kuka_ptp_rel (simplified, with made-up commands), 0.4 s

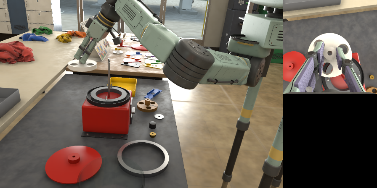R joints -52 101 67 107 -82 -87 -48, 799 -40 311, 54 -8 -84, -14 -99 0, 24. Torso joints 616. Base. Camera 569 794 554, 1 -91 -42, -100 -4 6

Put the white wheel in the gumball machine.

PTP_REL {A1 2.64, A2 7.99, A3 -3.45, A4 4.79, A5 -4.19, A6 -9.70, A7 -22.06}
GRIP(0.4)
SET_torso({t1 1.9})
